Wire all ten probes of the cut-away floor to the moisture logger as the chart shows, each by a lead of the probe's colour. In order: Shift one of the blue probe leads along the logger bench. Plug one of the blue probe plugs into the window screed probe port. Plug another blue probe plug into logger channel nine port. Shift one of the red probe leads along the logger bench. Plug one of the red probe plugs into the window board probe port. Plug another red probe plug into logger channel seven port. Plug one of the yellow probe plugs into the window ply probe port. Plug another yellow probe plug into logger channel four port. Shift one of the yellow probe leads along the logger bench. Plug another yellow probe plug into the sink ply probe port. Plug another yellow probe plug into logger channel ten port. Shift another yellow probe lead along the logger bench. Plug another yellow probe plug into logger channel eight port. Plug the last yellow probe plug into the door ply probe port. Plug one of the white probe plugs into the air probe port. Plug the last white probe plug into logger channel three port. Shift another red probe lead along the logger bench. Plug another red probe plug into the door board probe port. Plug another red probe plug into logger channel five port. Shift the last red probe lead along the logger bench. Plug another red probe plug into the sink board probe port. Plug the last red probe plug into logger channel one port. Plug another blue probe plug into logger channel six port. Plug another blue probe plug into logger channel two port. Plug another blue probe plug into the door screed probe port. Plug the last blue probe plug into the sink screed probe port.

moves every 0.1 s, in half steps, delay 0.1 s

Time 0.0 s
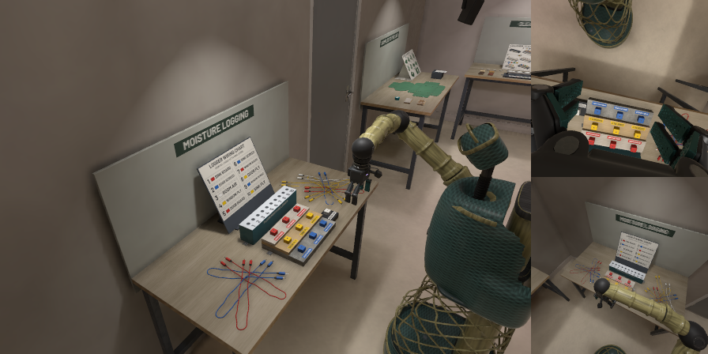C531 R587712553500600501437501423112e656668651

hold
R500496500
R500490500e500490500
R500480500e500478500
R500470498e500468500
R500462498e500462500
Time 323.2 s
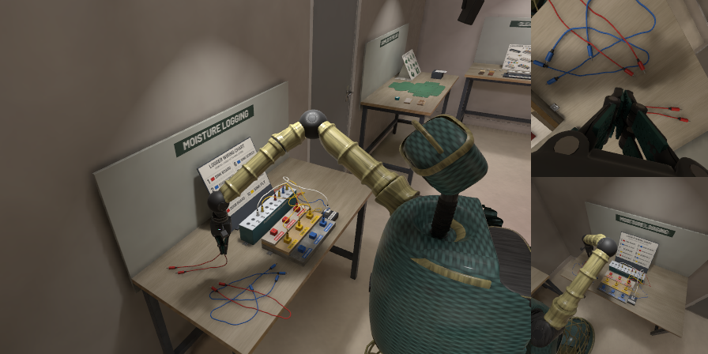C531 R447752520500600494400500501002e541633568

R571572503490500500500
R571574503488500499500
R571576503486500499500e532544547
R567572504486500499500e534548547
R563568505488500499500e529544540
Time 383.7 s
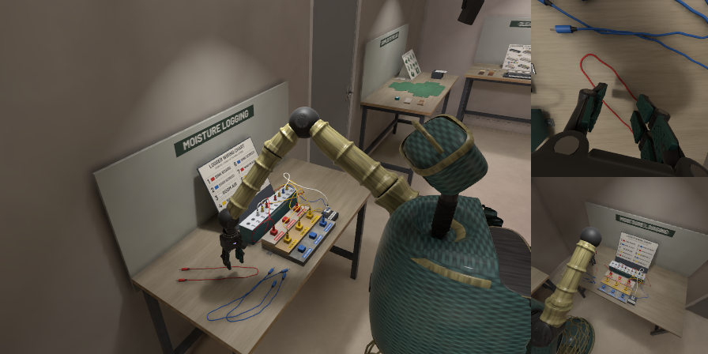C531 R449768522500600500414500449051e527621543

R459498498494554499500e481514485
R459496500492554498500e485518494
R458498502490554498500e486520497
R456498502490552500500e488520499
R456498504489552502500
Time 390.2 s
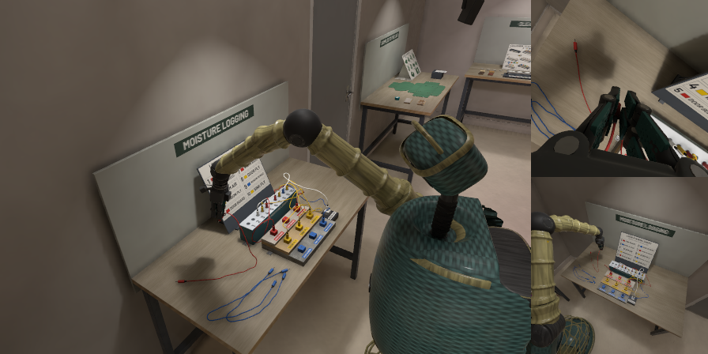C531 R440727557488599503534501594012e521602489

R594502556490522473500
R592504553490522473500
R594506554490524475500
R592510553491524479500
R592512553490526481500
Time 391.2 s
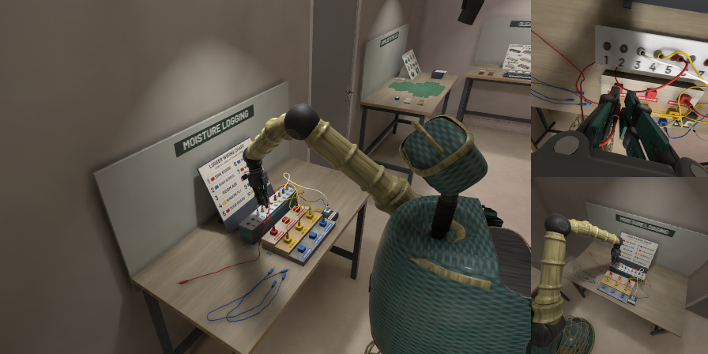C531 R491734585518596479574501568012e521606510

R582540543490528491500e479542536
R576546541492528492500e479546542
R564554534493526494500e488542551
R547554526495524495500e496534550
R531546516497518497500e498530541
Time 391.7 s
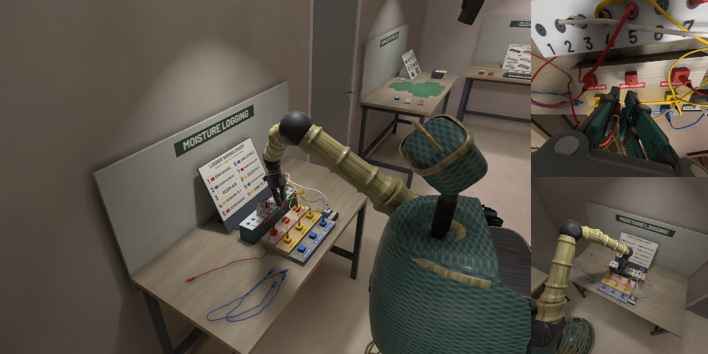C531 R510747595517593467588500547012e518617523

R515532508498512500500
R508514502
R502502499500502500500
hold
R500498498
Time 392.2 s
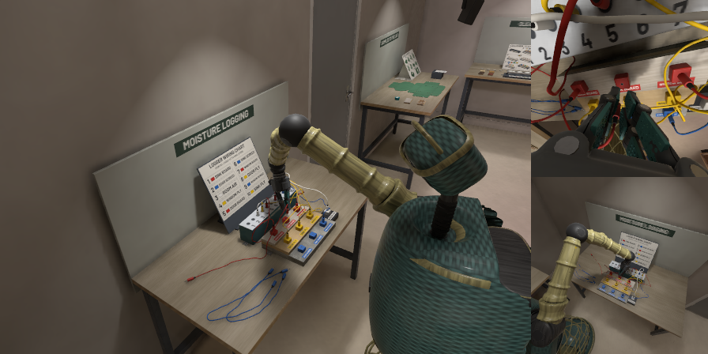C531 R512751596515592465591501541012e518620526

R499498498
R498502501
R494508507
R493516513500500498500
R490520516
R490522514
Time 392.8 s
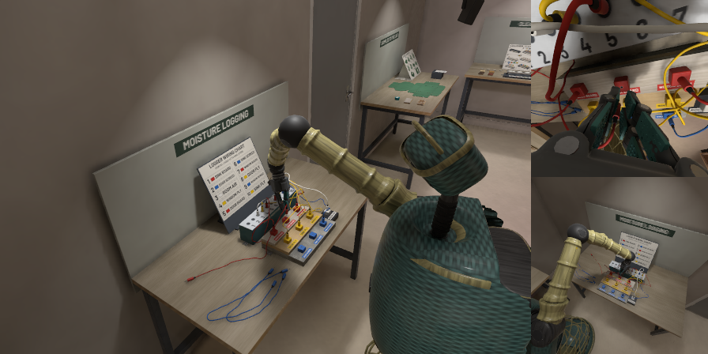C531 R511754598516592465591500541012e517623528

R496520507
R500516500
R500512498
R500508498
R500508498
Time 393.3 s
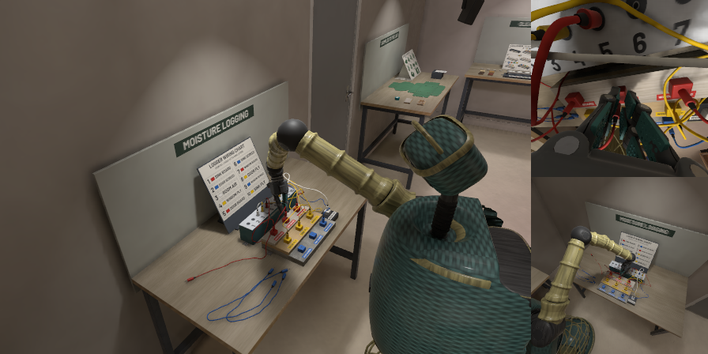C531 R510759599516592465591500541012e516626530

R500506498
hold
hold
hold
R499506498
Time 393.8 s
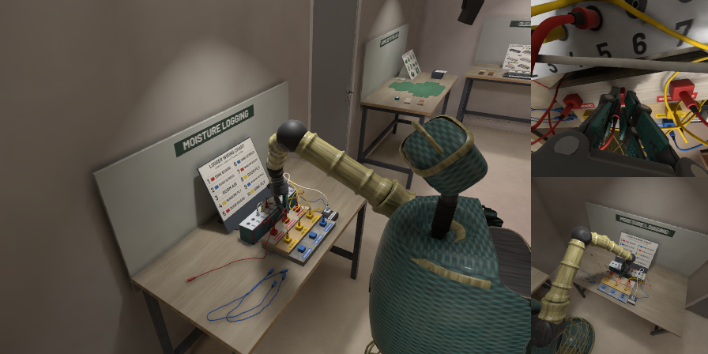C531 R510760599517592465591499542012e516627531

R499510498
R499514498
R500514498
R500514498
R500518498
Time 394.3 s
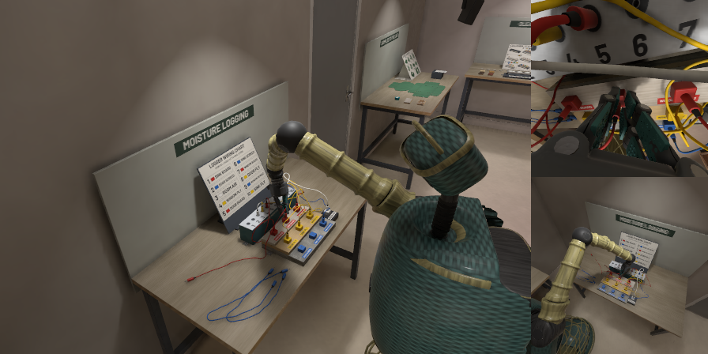C531 R510761599517592465591499542012e516628532

R499522498
R499522498
R500518498
hold
hold
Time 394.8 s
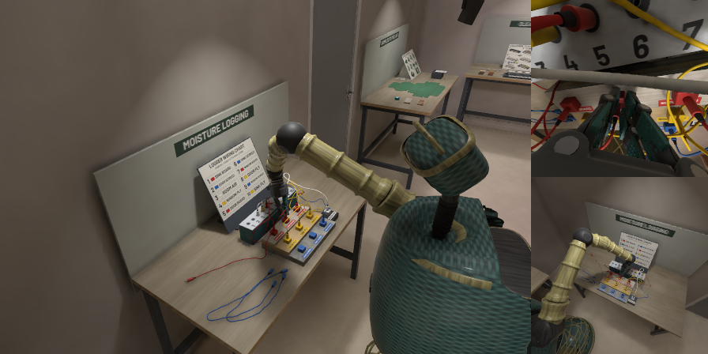C531 R510763599517592464591500542012e515629532

R500506498
R500498498
R500496498
R500496500502500500515
hold
hold
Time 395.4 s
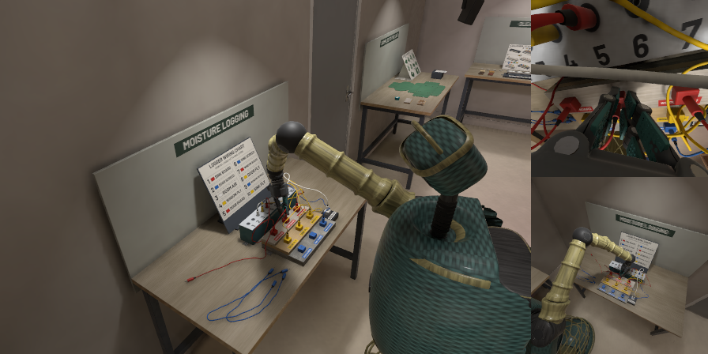C531 R510762599516592465591499542026e515628531

hold
R500496500
R497476503
R492452506500498502500
R483424502495490513500
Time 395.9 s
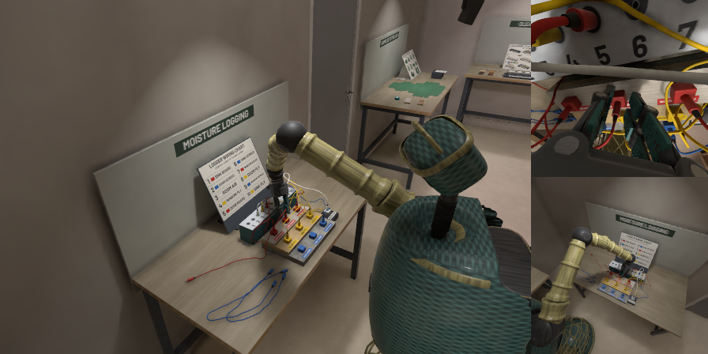C531 R509759600516592465591500542027e517625530

R472406495490478524500
R464398485488470534500
R457402475486466542540
R443418462487466544540
R432434449489466545540
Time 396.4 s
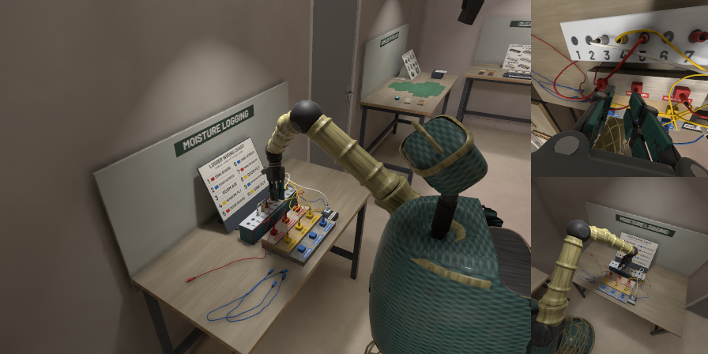C531 R500734597499591459574529561033e534604533

R420448439491466545536
R417460437493468546500
R413470434495470548500
R413478434498470551500
R412482431500472551500
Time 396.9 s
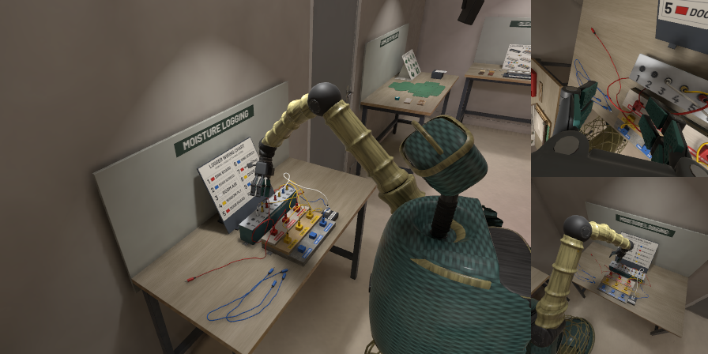C531 R477722580475583450533556576079e548595538

R410486429502474550500
R411490427506476551500
R413496427508476553500
R415502428510478552500e519526556
R416512430510482552500e512538561
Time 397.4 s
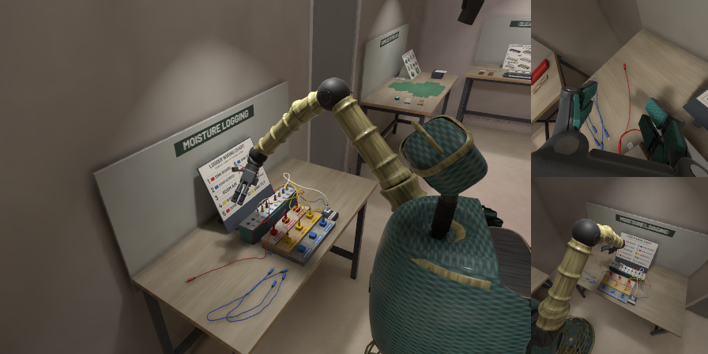C531 R452720561452569445484555582079e555598550

R419526429512484552500
R422538432516486551500
R427550437519490550500
R436560441519492548500
R450566453518494544500
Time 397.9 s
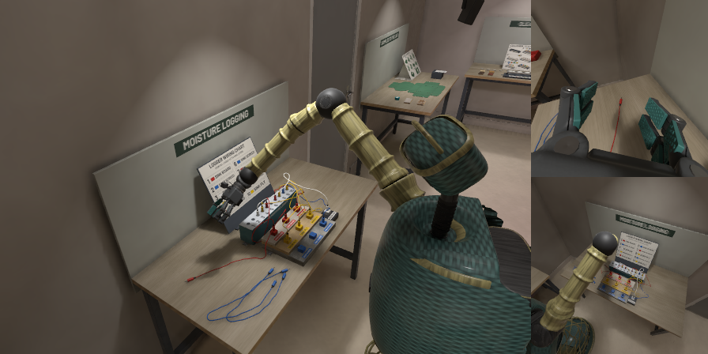C531 R430729543433550446452526584079e555619571

R459568463516498537500
R466570469513500530500
R470576472510500519500e483612537
R473574477504500509500e470582511
R478560482e474562504
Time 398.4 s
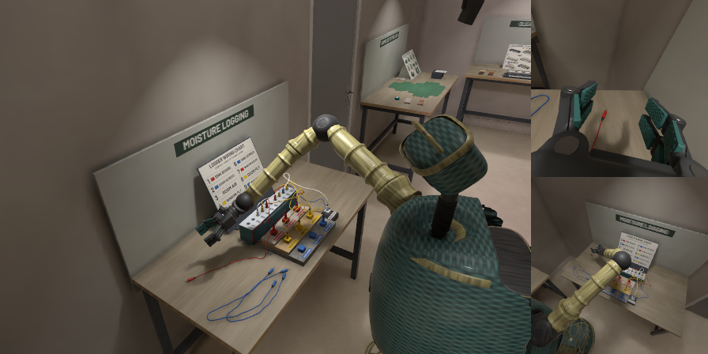C531 R419748534423538449445500584079e552650584

R488540489e483540502
R498518493e492518500
hold
R500502498
hold
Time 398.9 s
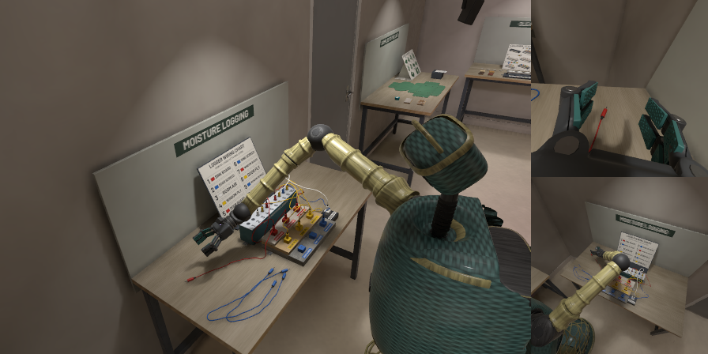C531 R417755532422537449446500584079e550655585

hold
hold
R502500500
hold
hold
R494516492500502500460
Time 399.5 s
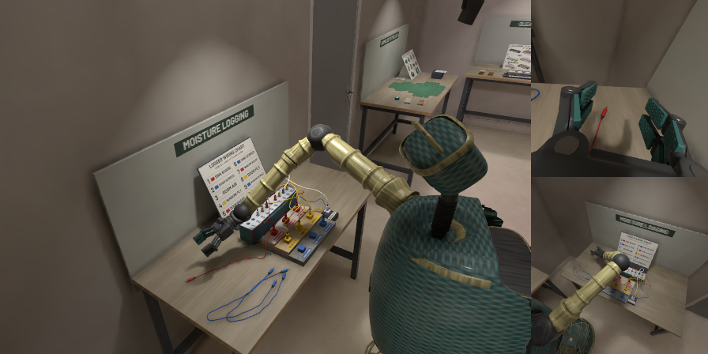C531 R417755532422537449446500584079e550655585

R486534482500504500460
R478542472502506500460
R475538469502506500473
R474534465500508500500
R473532460500508500500
